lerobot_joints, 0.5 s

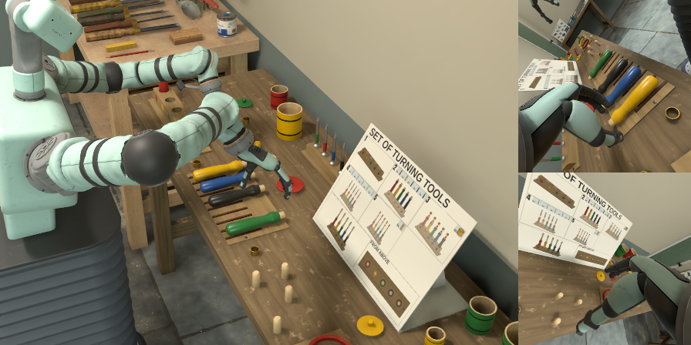R joints 133 89 -120 126 -134 93 -107, 463 -323 265, 0 0 -100, 78 -63 0, 81, tips 13 -10 103, 18 89 104, 3 90 105. L joints 53 45 -29 89 115 -96 -23, 532 160 115, 10 1 -100, -2 100 1, 42, tips 12 -12 104, 20 -67 105, 6 -66 105. Torso joints 235. Base. Camera -9 -1397 1146, 32 75 -58, 92 -39 0
{"right_j1.pos": 133.5, "right_j2.pos": 88.6, "right_j3.pos": -120.2, "right_j4.pos": 126.3, "right_j5.pos": -134.0, "right_j6.pos": 92.5, "right_j7.pos": -106.5, "right_grip.pos": 100, "right_thumb_x.pos": 12.6, "right_thumb_y.pos": -10.3, "right_thumb_z.pos": 103.3, "right_index_x.pos": 17.8, "right_index_y.pos": 89.0, "right_index_z.pos": 104.3, "right_middle_x.pos": 3.4, "right_middle_y.pos": 89.6, "right_middle_z.pos": 105.3, "left_j1.pos": 53.1, "left_j2.pos": 44.5, "left_j3.pos": -29.5, "left_j4.pos": 88.9, "left_j5.pos": 114.7, "left_j6.pos": -96.3, "left_j7.pos": -22.9, "left_grip.pos": 52, "left_thumb_x.pos": 12.3, "left_thumb_y.pos": -12.0, "left_thumb_z.pos": 104.5, "left_index_x.pos": 20.0, "left_index_y.pos": -66.7, "left_index_z.pos": 105.3, "left_middle_x.pos": 5.6, "left_middle_y.pos": -66.1, "left_middle_z.pos": 105.5, "t1.pos": 234.5, "forward.pos": 0.0, "left.pos": 0.0, "turn_left.pos": 0.0}

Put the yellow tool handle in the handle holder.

{"right_j1.pos": 133.5, "right_j2.pos": 88.7, "right_j3.pos": -120.2, "right_j4.pos": 126.4, "right_j5.pos": -133.9, "right_j6.pos": 92.6, "right_j7.pos": -106.5, "right_grip.pos": 100, "right_thumb_x.pos": 12.6, "right_thumb_y.pos": -10.3, "right_thumb_z.pos": 103.3, "right_index_x.pos": 17.8, "right_index_y.pos": 89.0, "right_index_z.pos": 104.3, "right_middle_x.pos": 3.4, "right_middle_y.pos": 89.6, "right_middle_z.pos": 105.3, "left_j1.pos": 62.4, "left_j2.pos": 33.0, "left_j3.pos": -36.7, "left_j4.pos": 67.2, "left_j5.pos": 122.3, "left_j6.pos": -101.7, "left_j7.pos": -22.1, "left_grip.pos": 52, "left_thumb_x.pos": 12.3, "left_thumb_y.pos": -11.9, "left_thumb_z.pos": 104.5, "left_index_x.pos": 20.0, "left_index_y.pos": -67.3, "left_index_z.pos": 105.3, "left_middle_x.pos": 5.5, "left_middle_y.pos": -66.3, "left_middle_z.pos": 105.5, "t1.pos": 234.6, "forward.pos": -0.1, "left.pos": -0.1, "turn_left.pos": 0.0}
